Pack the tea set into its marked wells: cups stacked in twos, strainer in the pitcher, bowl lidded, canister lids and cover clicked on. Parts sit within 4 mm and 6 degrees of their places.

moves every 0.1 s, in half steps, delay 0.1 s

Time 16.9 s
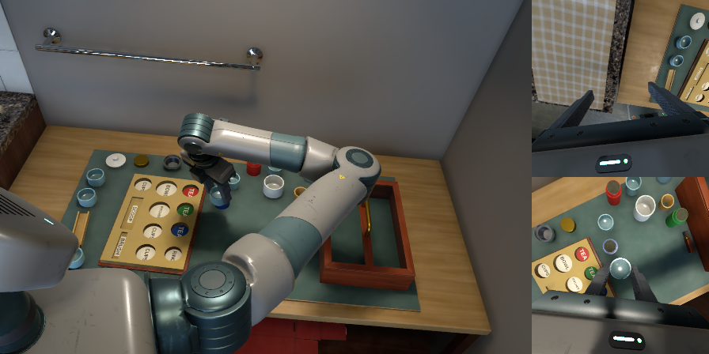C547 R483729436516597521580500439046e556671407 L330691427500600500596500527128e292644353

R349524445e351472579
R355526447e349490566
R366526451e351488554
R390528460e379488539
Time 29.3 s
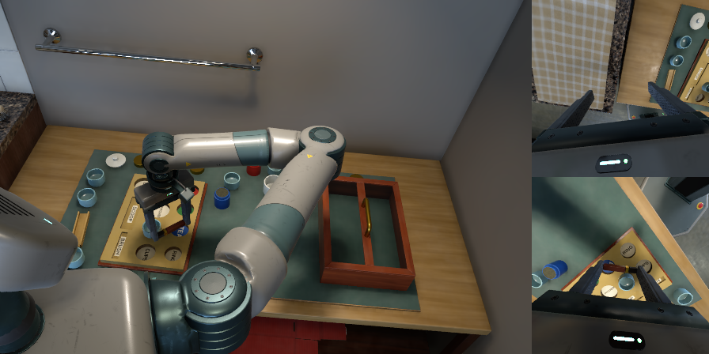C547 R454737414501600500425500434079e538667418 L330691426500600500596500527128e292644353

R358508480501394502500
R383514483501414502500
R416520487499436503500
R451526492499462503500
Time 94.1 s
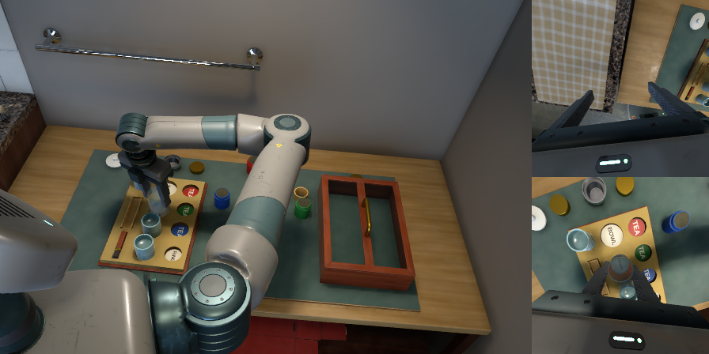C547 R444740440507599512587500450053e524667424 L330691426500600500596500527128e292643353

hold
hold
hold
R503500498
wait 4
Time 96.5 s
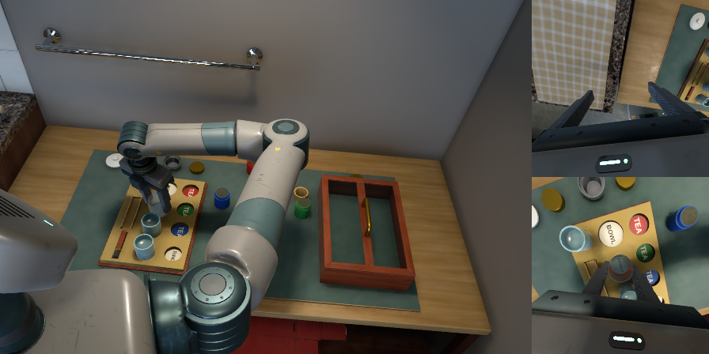C547 R444746440507599512587500450053e524670423 L330691426500600500596500527128e292643353

hold
R502500499500500500511
hold
hold
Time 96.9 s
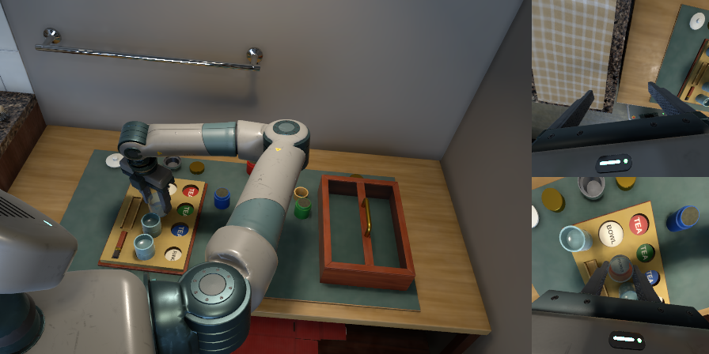C547 R445746440507599512587500450064e524670423 L330691426500600500596500527128e292643353

hold
R501492497
R501478497
R501462497
R501450497
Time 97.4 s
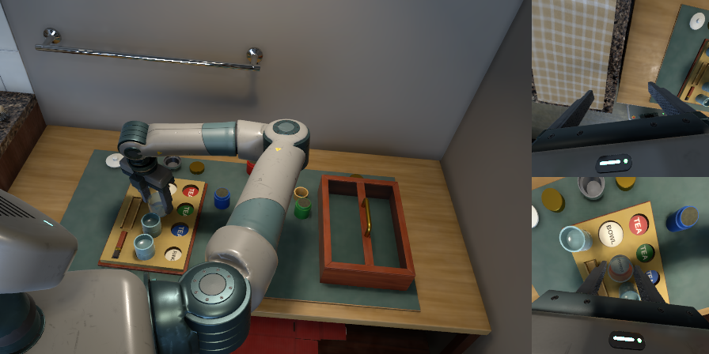C547 R445745440507599512587500450064e524670423 L330691426500600500596500527128e292643353

R502444511500498500500e499464503
R502444534498496501500
R505452567495494503500
R506462604491492505500
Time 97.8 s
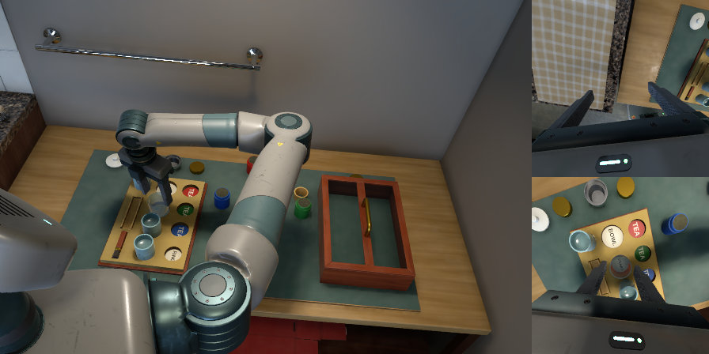C547 R445737442507599512587500451064e524664424 L330691426500600500596500527128e292643353

R508478630490490506500
R508494651490488506500
R510510654490488506504
R510526650490488506500
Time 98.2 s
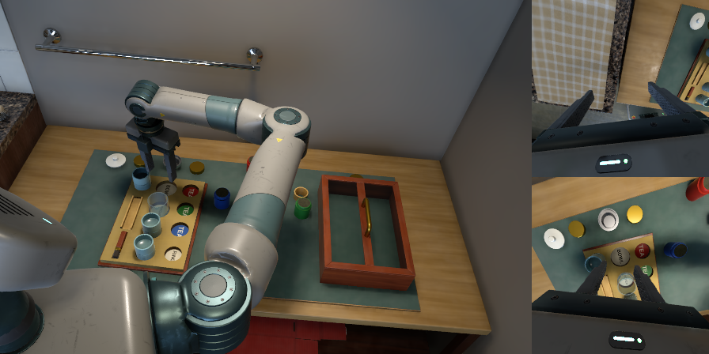C547 R445733461504600506590500456064e522662425 L330691426500600500596500527128e292643353

R509536632491490505500
R507546603495492503500
R506548569498494501500
R503548536
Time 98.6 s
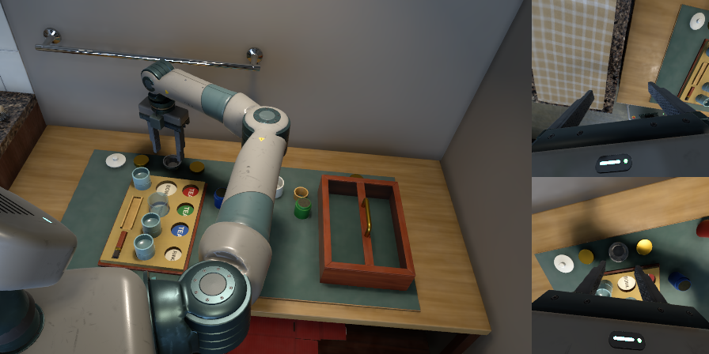C547 R447738483501600500592499461068e511665427 L330691427500600500596500527128e292643353

R502540515
R502528503
R502516499
hold
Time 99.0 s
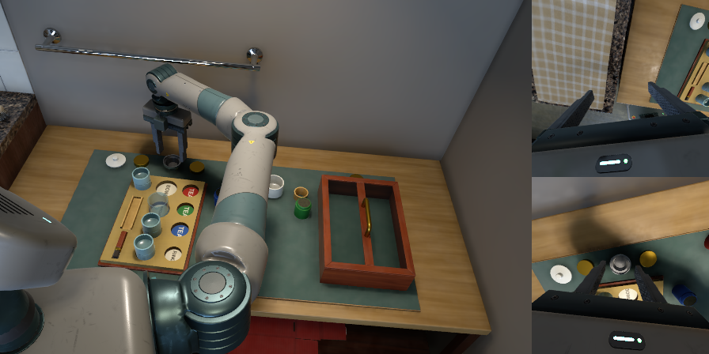C547 R447745488501600499593499462068e507669427 L330691426500600500596500527128e292643353

hold
hold
hold
R501516497
R501530497
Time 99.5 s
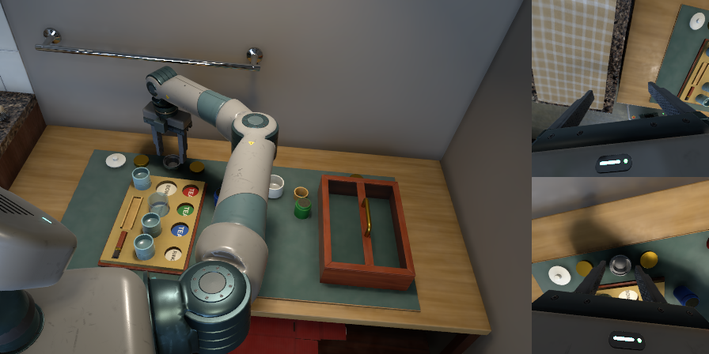C547 R447746488501600500593499462068e507669427 L330691426500600500596500527128e292643353

R500536496
R501530497
hold
R501508497501500502460
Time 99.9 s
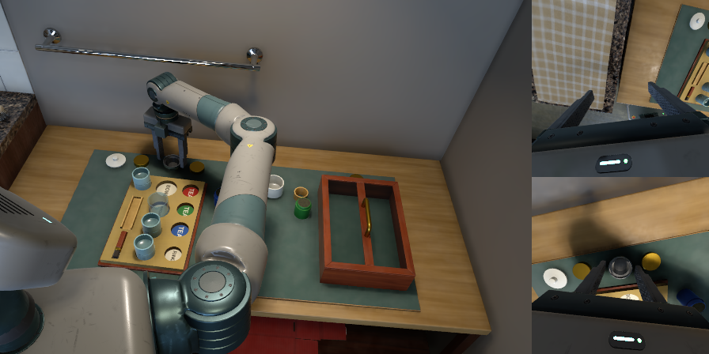C547 R447751488501600500593499462068e506672427 L330691426500600500596500527128e292643353

R501500497501500502460
R501498497500500500460
R501498497500500500490
R501498497500500500490
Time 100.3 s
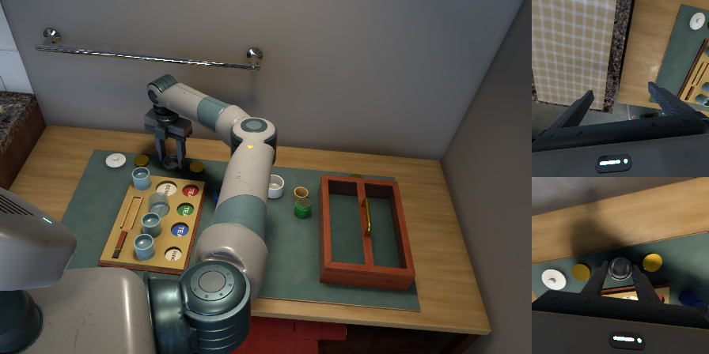C547 R447752488500600500593500462055e506673427 L330691426500600500596500527128e292643353

R501498497500500500490
R501494497
R501476497
R501450495
R499424475
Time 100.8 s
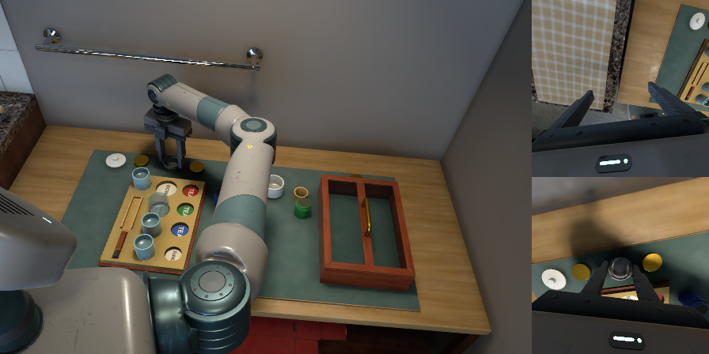C547 R447752487500600500593500462055e506672427 L330691426500600500596500527128e292643353

R500406449
R498400410
R497402381
R495418354
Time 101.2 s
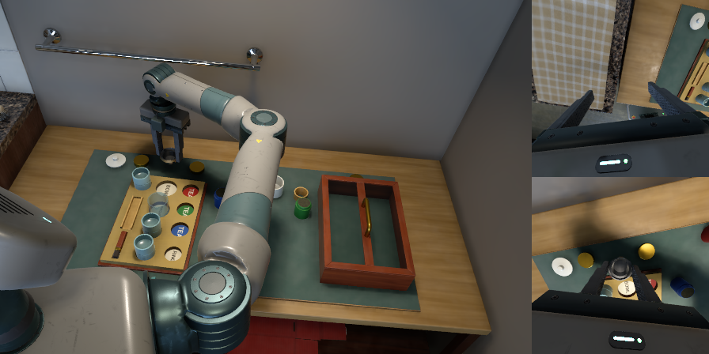C547 R446739481500600501593500462055e513666427 L330691426500600500596500527128e292643353

R495436343e559472486
R496462340e550482487
R495480350e538488489
R497498377
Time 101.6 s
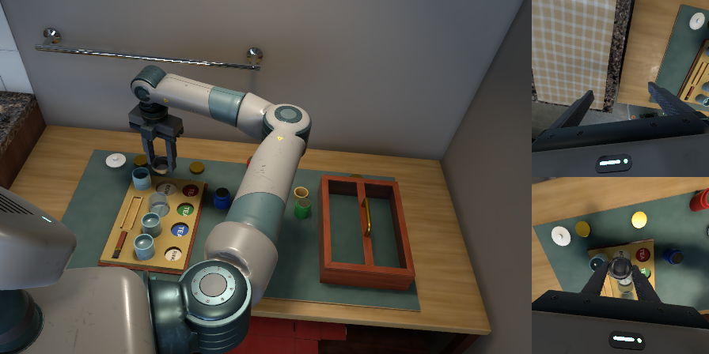C547 R445727458500600501593500462055e524660424 L330691426500600500596500527128e292642353

R499510408
R499520443
R501526469
R501528486
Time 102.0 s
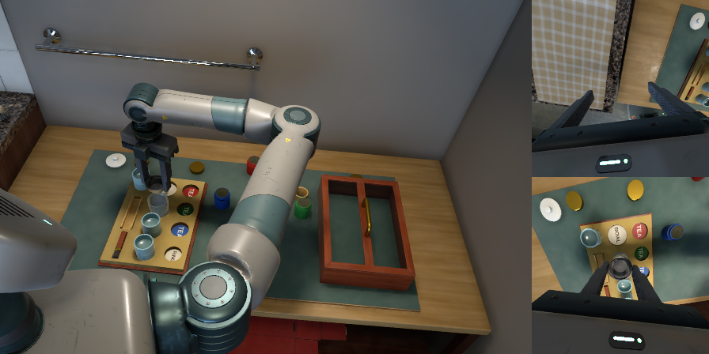C547 R445728442500600501593500462055e528660423 L330691426500600500596500527128e292643353

R501526495
R501522497
R502516499
hold
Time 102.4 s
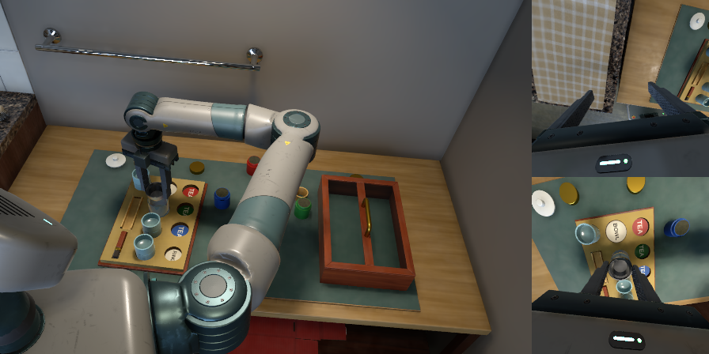C547 R445733440500600500593500462055e528663423 L330691426500600500596500527128e292643353

hold
hold
hold
R499502498
R499508498
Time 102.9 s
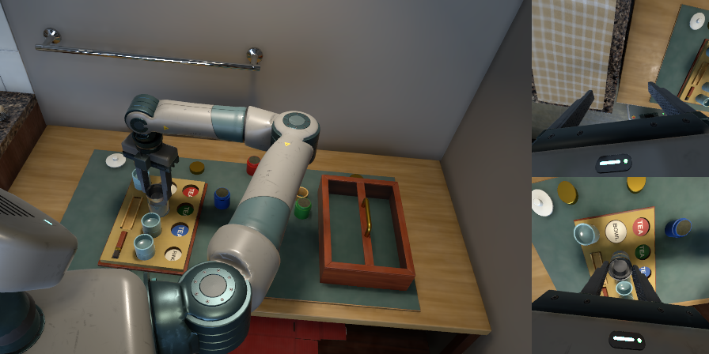C547 R445734440500600500593500462055e528664423 L330691426500600500596500527128e292643353

R499518498
R501528497
R502530499
R502528499
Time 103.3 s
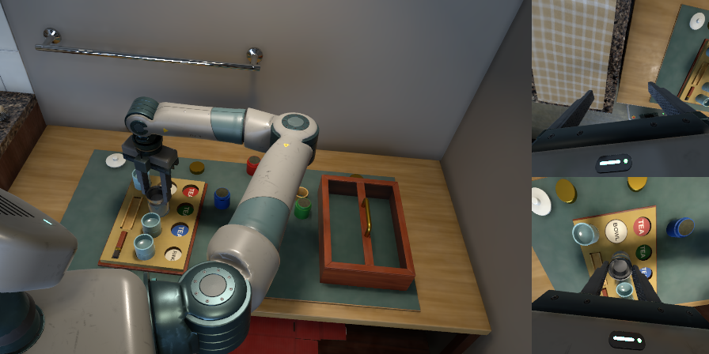C547 R444737440500600500593500462055e527665423 L330691426500600500596500527128e292643353

hold
R501508497
R501502497
hold
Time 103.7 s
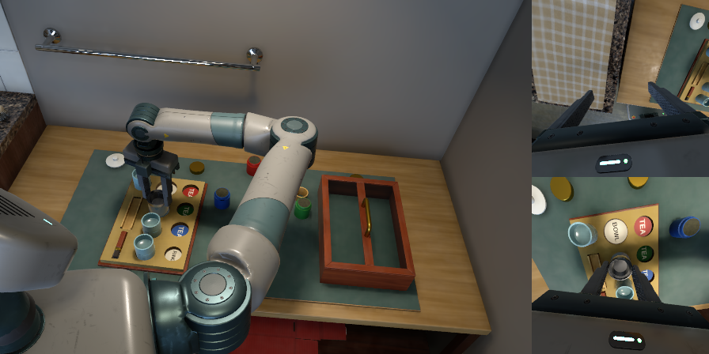C547 R445740440500600500593500462055e527667423 L330691426500600500596500527128e292643353

hold
R501500497500500500510
hold
hold
hold
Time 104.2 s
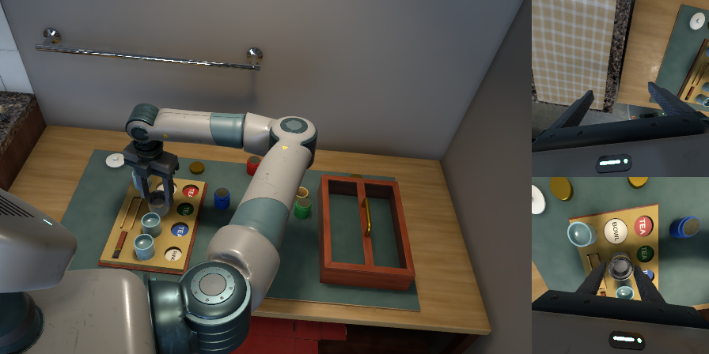C547 R445740440501600500593499462065e527667423 L330691426500600500596500527128e292643353

R501490497
R502476499
R513462502
R533456508
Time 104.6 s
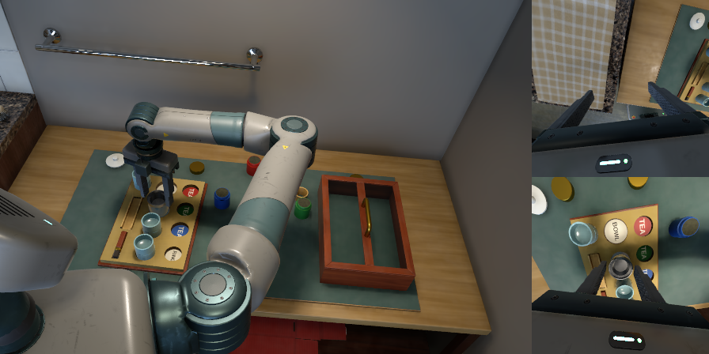C547 R445739440501600500593499462065e527667423 L330691426500600500596500527128e292643353

R564458518
R596464529
R622474537
R638484541
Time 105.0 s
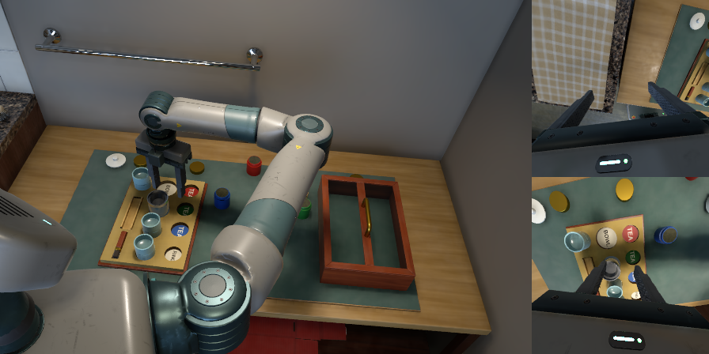C547 R455732444501600500593500462065e534663420 L330691426500600500596500527128e292643353

R648494545e598490446
R652500545500500500500
R653506546500500500506
R652510545
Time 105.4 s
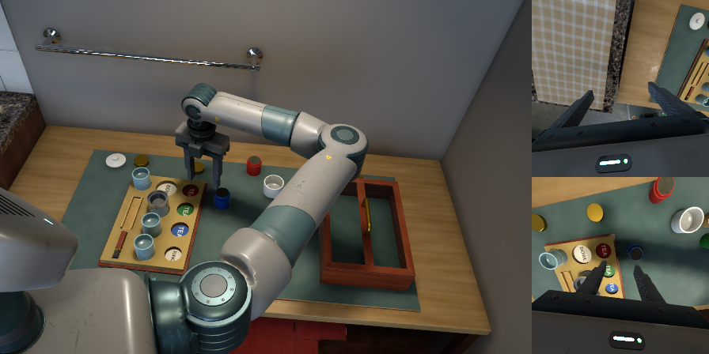C547 R478731451500600500593500462065e551662411 L330691426500600500596500527128e292643353

R653514546
R653516546
R649518544
R643520541e542498461
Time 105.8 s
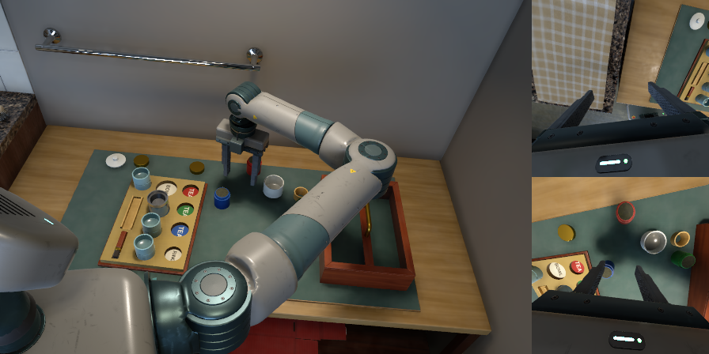C547 R502734459500600499593500463071e564662402 L330691426500600500596500527128e292643353

R623520534
R595520527
R562518519
R536518509
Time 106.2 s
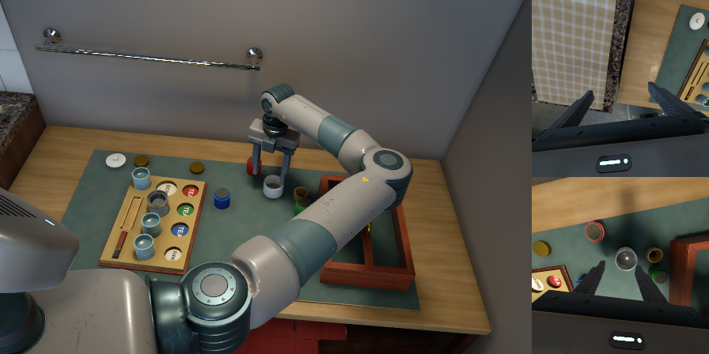C547 R522738465500600499593500462071e570662395 L331691426500600500596500527128e292643353

R514516504
R503512498
R499508498
hold
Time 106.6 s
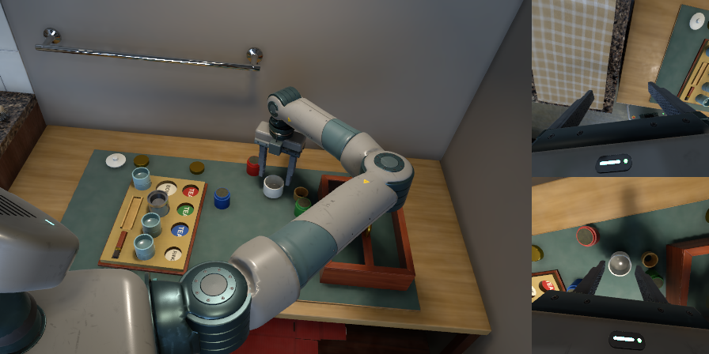C547 R525741466500600500593500462071e571663395 L331691427500600500596500527128e292643353

R499500498
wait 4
R496496498
hold
hold
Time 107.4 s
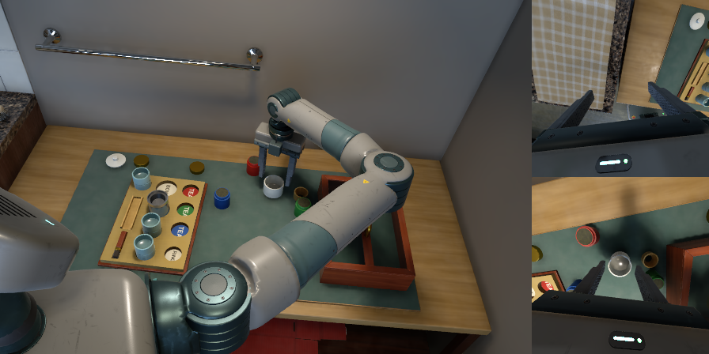C547 R524741466500600500593500462071e571663395 L331691426500600500596500527128e292643353

hold
hold
R498510497
R498526497
R498540497
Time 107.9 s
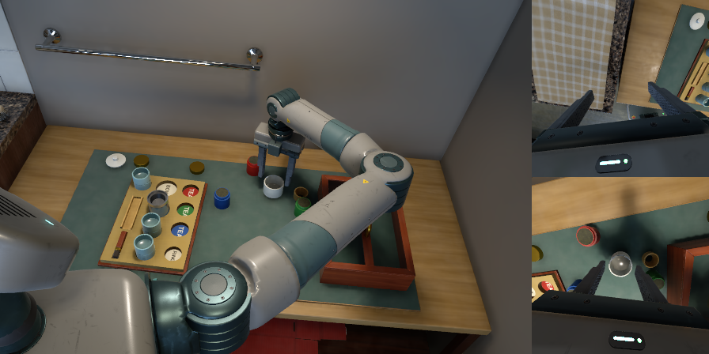C547 R524742466500600500593500462071e571663395 L331691426500600500596500527128e292643353

R499544498
R499536498
R499524498
hold
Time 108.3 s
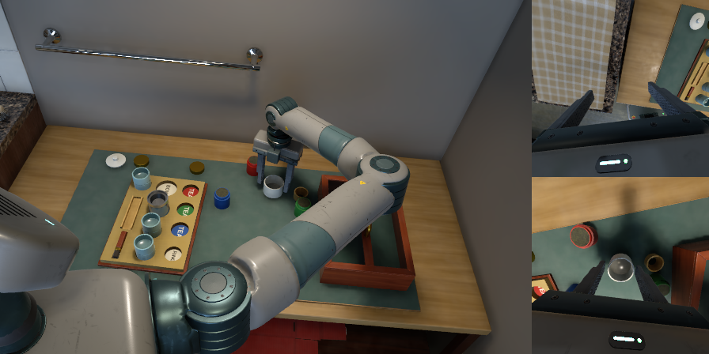C547 R524748466500600500593500463071e570666395 L331691427500600500596500527128e292643353

R500506496500500500460
R501500497500500500460
R499500498500500500460
R499500498500500500490
R499500498500500500490
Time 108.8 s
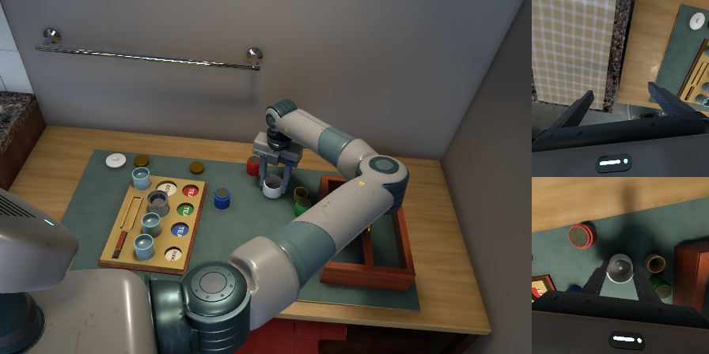C547 R524750466500600500593500463056e570667395 L330691426500600500596500527128e292643353

R499500498500500500490
R499496498
R499482498
R496462498
R479440496502504499500
R455426494502508499500
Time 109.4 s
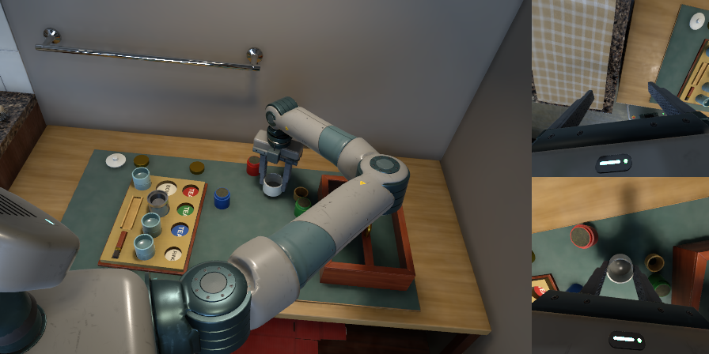C547 R524747466500600500593500462056e570666395 L331691427500600500596500527128e292643353

R420422491500516500500
R392422490500520500500
R370432489500524500500e440476556
R360446488500526500500
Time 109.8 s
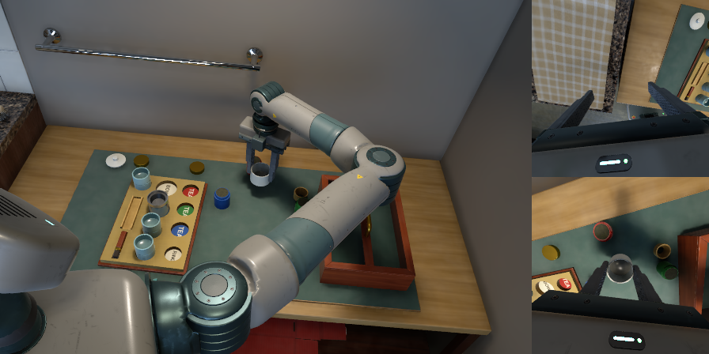C547 R511735465500600500589500455056e567663398 L331691426500600500596500527128e292643353

R355462486500528500500
R353478487500528500500
R351490488500528500500
R351500488500528500500
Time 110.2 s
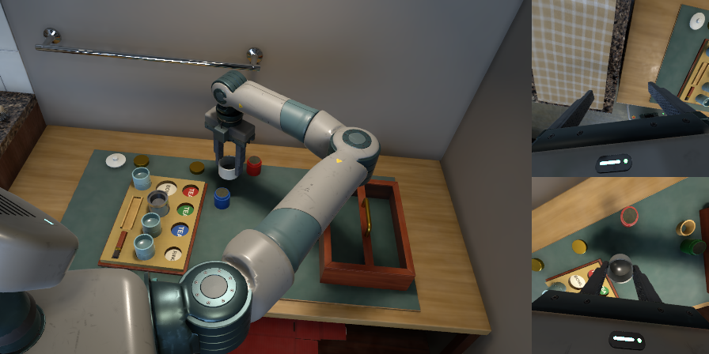C547 R488730463501600500581499442056e556660408 L330691426500600500596500527128e292643353

R350510487501530502500
R353516487501528502500
R359522486501528502500
R370526489501524502500e391516544
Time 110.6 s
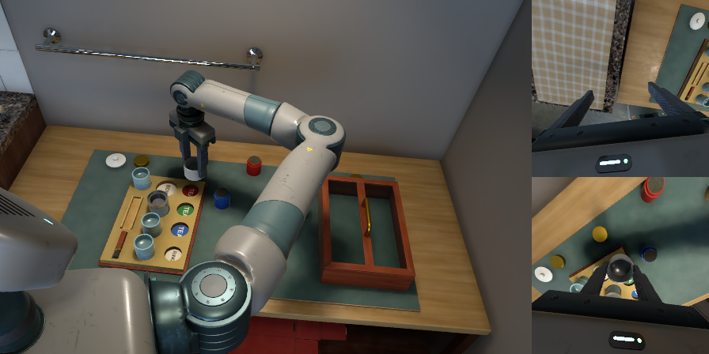C547 R465731462501600500571500429056e540662418 L330691427500600500596500527128e292643353

R394528491500520500500e410512532
R420528491501516502500e430514523
R454528493
R478526494
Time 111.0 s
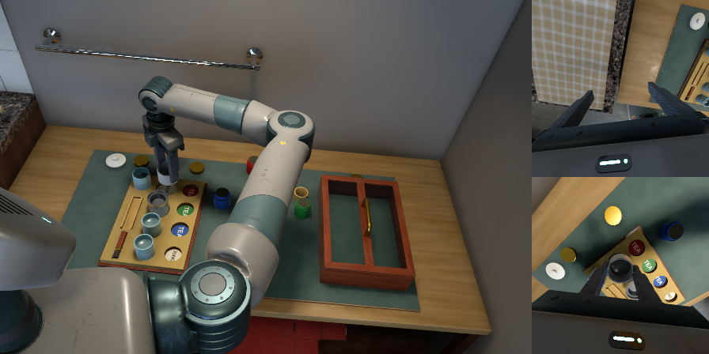C547 R448736461501600500562499422056e525664423 L330691426500600500596500527128e292643353

R495526499
R499524498500500500500
R500520500
R501514497
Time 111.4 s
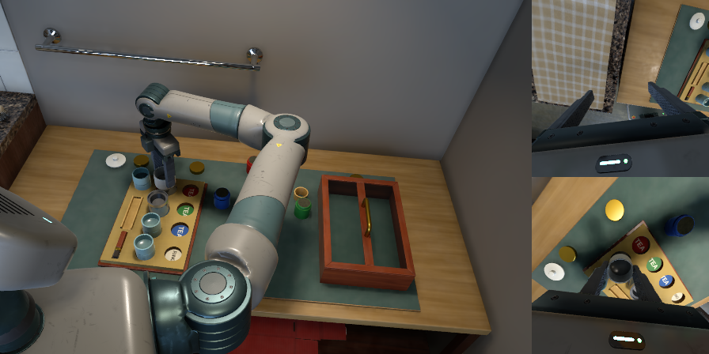C547 R446741460500600500561500421056e523666424 L330691426500600500596500527128e292643353

hold
R501502497
hold
hold
hold
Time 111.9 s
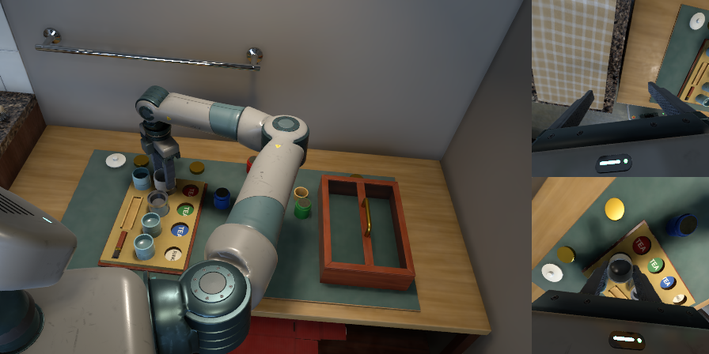C547 R446742460500600500561500421056e523668424 L330691426500600500596500527128e292643353

R502498499
R503498498
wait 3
R501502497
R501504497
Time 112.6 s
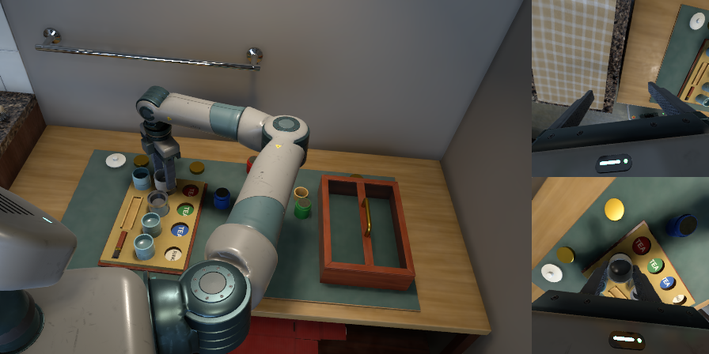C547 R446742460500600500561500421056e523668424 L330691426500600500596500527128e292643353

hold
hold
hold
hold
